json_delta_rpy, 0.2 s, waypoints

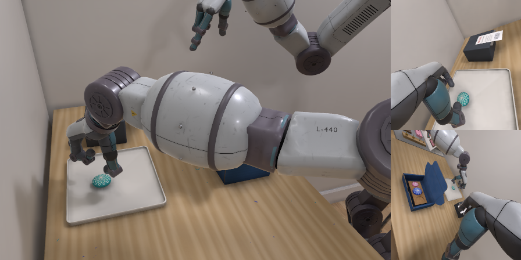R 616 -173 1057, 13 -20 -97, 57 81 -9, 86, tips 21 -14 152, 22 129 153, 8 55 93. L 858 202 852, 0 0 -100, -87 48 0, 30, tips 25 -23 134, 25 -93 135, 9 -54 93. Base. Camera 601 812 1321, 5 -86 -50, -100 -6 1

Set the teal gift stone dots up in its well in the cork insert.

{"right": {"position": {"x": -0.7, "y": 0.7, "z": 0.7}, "thumb": {"thumb_x": -0.2, "thumb_y": 0.3, "thumb_z": 0.1}, "index": {"index_x": -0.1, "index_y": 0.2, "index_z": -0.1}, "middle": {"middle_x": -0.4, "middle_y": -0.3, "middle_z": 0.3}}, "left": {"position": {"x": -1.5, "y": 0.5, "z": -6.2}, "rotation": {"roll": 0.2, "pitch": -0.7, "yaw": 0.1}, "thumb": {"thumb_x": -0.3, "thumb_y": -0.2, "thumb_z": 0.1}, "index": {"index_x": -0.8, "index_y": -0.3, "index_z": -0.1}, "middle": {"middle_x": 0.0, "middle_y": 0.0, "middle_z": 0.1}}, "base": {"forward": -0.1, "left": 0.0, "turn_left": 0.0}}
